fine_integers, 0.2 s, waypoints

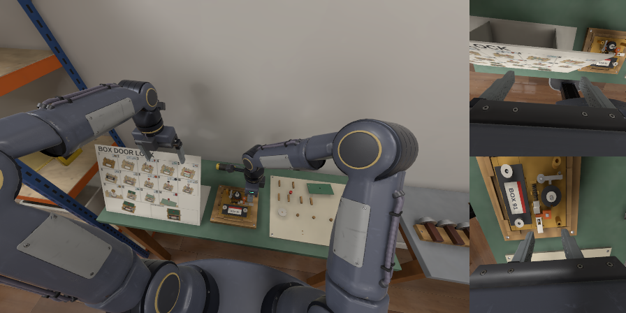R 427 0 951, 0 0 -100, 100 -1 0, 45. L 404 300 1152, 0 0 -100, 0 -100 0, 110. Base. Camera 51 13 1590, 66 10 -74, 14 -99 0
42688,7,95089,-22285,-22119,-61,4476,40391,29958,115184,31396,-3,-35,11000,0,0,0

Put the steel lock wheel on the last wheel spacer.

41649,-5278,95031,-22290,-22114,-24,4890,40378,29929,115202,31410,-2,-13,11000,-2,3,2
